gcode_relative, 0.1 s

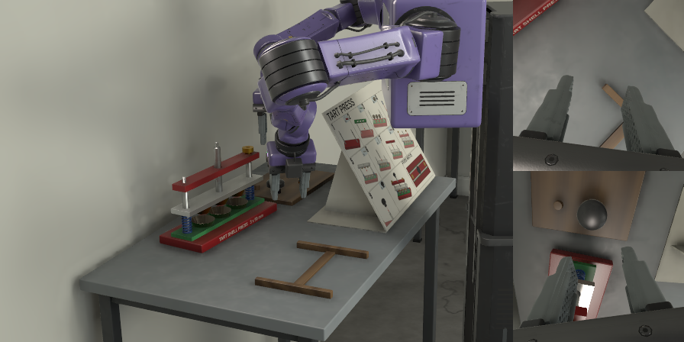R 380 -275 159, 0 0 -100, -100 9 0, 46. L 332 39 134, 9 -41 -91, -98 -22 0, 50. Base. Camera 234 1738 723, 9 -95 -30, -100 -8 -4

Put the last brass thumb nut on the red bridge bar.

T1 G91 G1 X-9.0 Y-11.6 Z-8.7 A-0.2 B0.0 C6.8 S45.5
